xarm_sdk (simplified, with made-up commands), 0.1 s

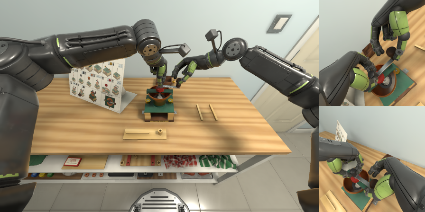R 540 -83 226, -22 61 -76, 94 34 0, 37, tips 15 21 124, 24 73 125, 6 73 126, -10 41 66, -22 39 59. L 531 -9 215, -1 0 -100, -97 25 1, 14, tips 16 -34 123, 23 -61 124, 6 -64 125, -10 -40 64, -21 -39 58. Base. Head 0 46. Camera 104 -3 498, 70 0 -72, 0 -100 0
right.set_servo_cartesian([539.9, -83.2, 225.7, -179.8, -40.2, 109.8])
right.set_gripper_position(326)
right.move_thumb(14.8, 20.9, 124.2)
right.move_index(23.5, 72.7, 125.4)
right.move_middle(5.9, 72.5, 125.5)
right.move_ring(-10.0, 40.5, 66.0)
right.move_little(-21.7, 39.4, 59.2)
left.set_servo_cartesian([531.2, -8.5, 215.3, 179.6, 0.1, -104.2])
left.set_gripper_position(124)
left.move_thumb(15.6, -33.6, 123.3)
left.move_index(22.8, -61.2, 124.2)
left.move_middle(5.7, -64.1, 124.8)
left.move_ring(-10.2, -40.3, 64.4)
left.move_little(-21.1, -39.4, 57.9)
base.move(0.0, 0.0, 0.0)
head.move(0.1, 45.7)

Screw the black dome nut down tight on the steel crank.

right.set_servo_cartesian([540.1, -81.2, 225.8, -179.7, -40.1, 109.7])
right.set_gripper_position(322)
right.move_thumb(15.3, 21.3, 124.9)
right.move_index(24.0, 72.6, 125.4)
right.move_middle(5.9, 72.5, 125.6)
right.move_ring(-10.0, 40.6, 65.8)
right.move_little(-21.1, 39.5, 58.6)
left.set_servo_cartesian([531.4, -5.9, 215.1, 179.0, -0.1, -128.2])
left.set_gripper_position(0)
left.move_thumb(19.6, -65.6, 107.3)
left.move_index(21.0, -46.3, 117.6)
left.move_middle(5.1, -46.3, 116.1)
left.move_ring(-10.2, -40.3, 61.4)
left.move_little(-20.1, -39.4, 54.9)
base.move(0.0, 0.1, 0.0)
